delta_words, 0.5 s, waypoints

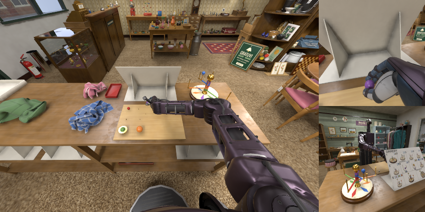R -80 520 514, -64 70 32, 44 0 90, 14, tips 12 24 104, 20 50 106, 5 52 105, -8 34 48, -18 35 43. Base. Head -10 47. Camera 588, 0 73 68, 100 0 0

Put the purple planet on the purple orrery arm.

R right 133 up 43 away 25 cw 16 close 14t502510497i499493498m500495498r500501499l500500500 B500500500
